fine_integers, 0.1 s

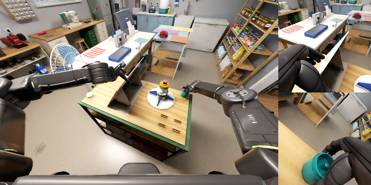R 668 -410 50, 0 0 -100, 92 -40 0, 67, tips 13 -1 105, 20 79 105, 5 79 105, -8 34 56, -18 33 50. L 542 68 332, 26 -57 -78, -91 -41 -1, 81, tips 13 11 103, 18 -88 105, 3 -89 105, -10 -90 102, -24 -88 85. Base. Head 0 49. Camera 133 -1 668, 66 0 -75, 0 -100 0
66828,-41008,4982,26279,17184,42,6652,1269,-50,10472,1988,7854,10545,501,7870,10547,-832,3395,5551,-1779,3285,4986,54244,6829,33164,22358,-14537,7917,8060,1300,1060,10316,1770,-8783,10468,336,-8932,10531,-1049,-9038,10210,-2366,-8828,8549,0,0,0,-17,8484

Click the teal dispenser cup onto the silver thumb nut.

66836,-41004,4981,26278,17183,42,5027,1270,865,10473,1987,6887,10545,500,6848,10547,-836,3407,5498,-1759,3276,4980,54245,6834,33163,22356,-14536,7919,8060,1309,1061,10316,1772,-8921,10456,335,-8945,10530,-1050,-9051,10206,-2361,-8849,8569,1,2,3,0,8484
